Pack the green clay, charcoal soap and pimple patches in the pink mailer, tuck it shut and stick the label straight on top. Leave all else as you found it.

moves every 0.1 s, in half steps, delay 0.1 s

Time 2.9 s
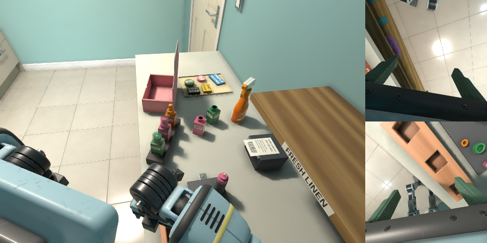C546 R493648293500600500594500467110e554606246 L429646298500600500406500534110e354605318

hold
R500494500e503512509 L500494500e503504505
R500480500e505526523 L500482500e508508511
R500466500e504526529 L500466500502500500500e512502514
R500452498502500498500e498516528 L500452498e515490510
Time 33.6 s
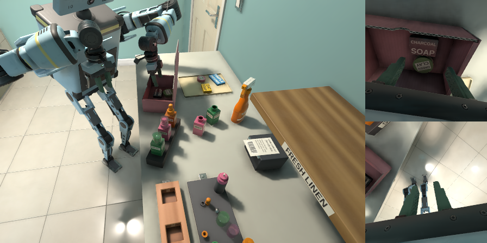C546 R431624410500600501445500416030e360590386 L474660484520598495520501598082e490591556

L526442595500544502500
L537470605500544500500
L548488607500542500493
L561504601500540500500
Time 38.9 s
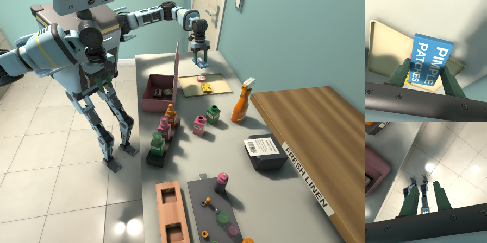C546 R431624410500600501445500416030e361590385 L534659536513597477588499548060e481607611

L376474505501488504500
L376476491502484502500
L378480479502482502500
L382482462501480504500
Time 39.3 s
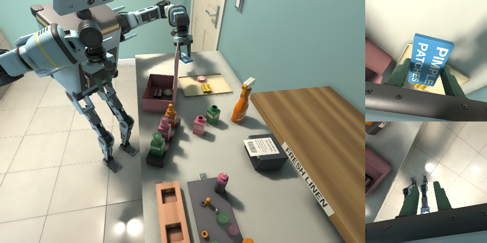C546 R431624410500600500445500416030e361590385 L508653537514597479583500556060e474609621

L389486445501478504500e525460457
L402490424503474505500
L417494408504472503500
L436502393502470502500
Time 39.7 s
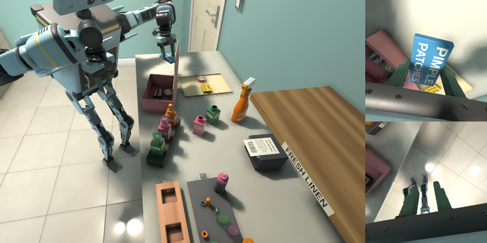C546 R431624410500600500445500416030e361590386 L484650527515597483572501569060e479601613

L453504384500466502500e541440353
L472508378500464502500
L487512377500462500500
L501518377500462500500
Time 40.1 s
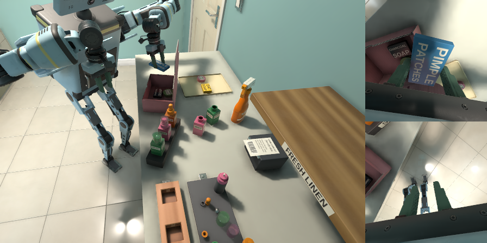C546 R431624410500600500445500416030e361590385 L473651503517598489553500585060e488589582

L515522377498460498500
L524530380498462498500e488508371
L532540384499464496500e482516380
L536558400499468496500e482534396
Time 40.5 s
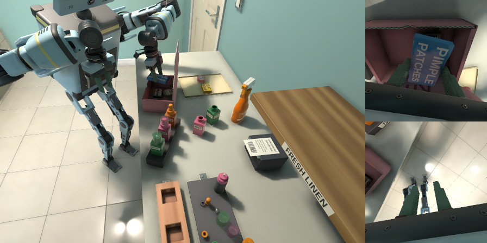C546 R431624410500600500445500416030e361590386 L475656476520598495527500596060e488588552

L535578420499472496500e485546415
L528586452498480498500
L517584480
L511564496
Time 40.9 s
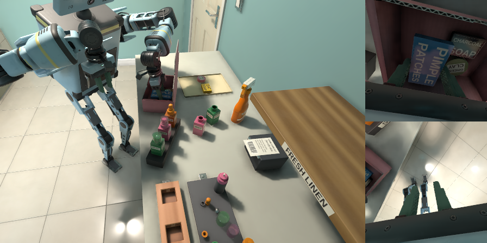C546 R431625410500600500445500416030e361590385 L480671459522598500507499600060e485597533

L508546501498500500510
L506526501498500500509
hold
hold
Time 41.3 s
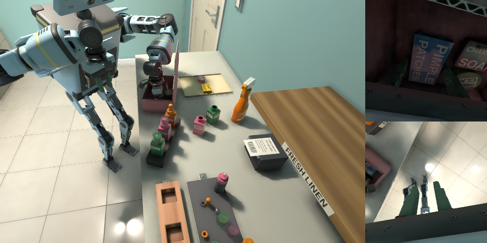C546 R431624410500600500445500416030e361590386 L482682459522597498506500600069e486604532

hold
hold
L498482500
L496462501e495472503
L495436509
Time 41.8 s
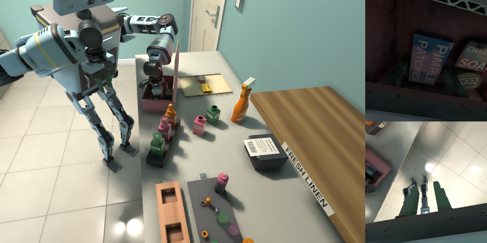C546 R431624410500600500445500416030e361590385 L482680459522597498506500600069e486603532

L493418517502500500500
L492408511
L490410497
L492432489e486462498
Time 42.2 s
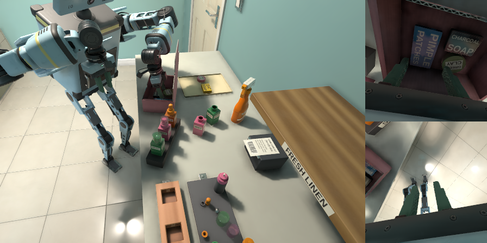C546 R431624410500600500445500416030e360590386 L481664461523597499506500600069e485594536

L492458487500500500500e487474494
L495480491
hold
hold
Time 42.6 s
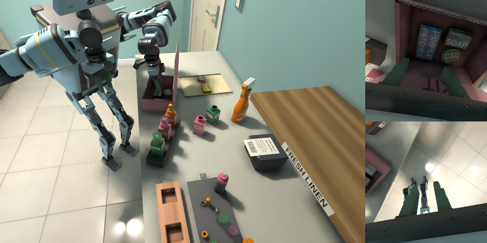C546 R431624410500600500445500416030e360590385 L479653459523597499506500600069e482588535

hold
B500500501
B498498509
B495494523
B491490539
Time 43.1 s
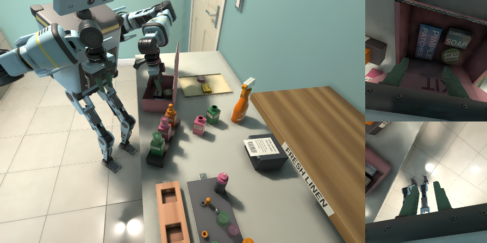C546 R432624410500600500446500416030e361590385 L480654460523597499505500600069e482588536

B489487552
B487484563
B485483569
B485482570
